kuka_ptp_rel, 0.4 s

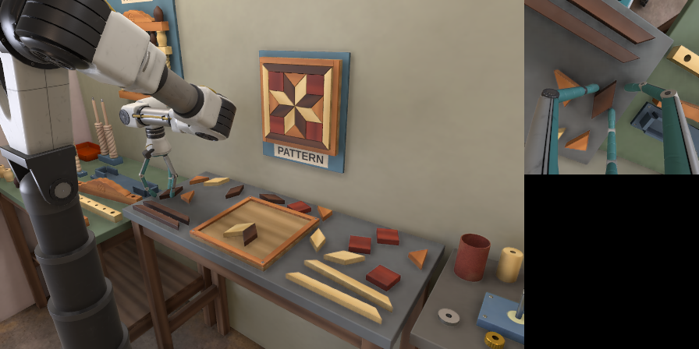R joints 56 -2 -94 88 56 -87 3, 419 200 16, 0 0 -100, 2 100 0, 58, tips 0 -35 199, 31 18 199, -31 18 200. Torso joints 496. Base. Camera -253 -787 563, 71 58 -40, 62 -78 -4

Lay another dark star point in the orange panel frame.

GRIP(44.8)
SET_thumb({thumb_x 0.0, thumb_y 5.1, thumb_z 0.0})
SET_index({index_x -4.2, index_y -2.4, index_z 0.0})
SET_middle({middle_x 4.5, middle_y -2.9, middle_z 0.0})
